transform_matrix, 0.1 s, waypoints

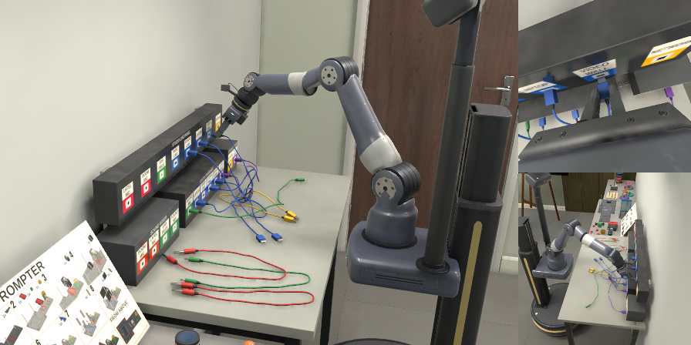R 677 -259 197, 57 2 -82, 2 -100 -1, 19. Base. Camera 92 1609 758, 21 -92 -34, -97 -24 3
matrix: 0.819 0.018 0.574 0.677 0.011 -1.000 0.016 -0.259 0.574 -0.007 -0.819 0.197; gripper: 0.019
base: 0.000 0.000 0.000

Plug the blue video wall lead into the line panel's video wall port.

matrix: 0.818 0.020 0.574 0.684 0.012 -1.000 0.017 -0.260 0.575 -0.007 -0.818 0.197; gripper: 0.000
